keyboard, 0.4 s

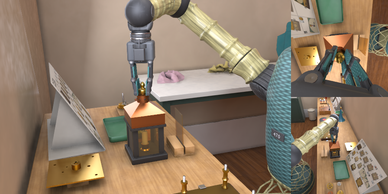R -18 230 876, 0 100 0, 99 0 -12, 24. Camera 462, -1 28 96, 100 4 0

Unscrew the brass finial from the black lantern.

> q47 x24
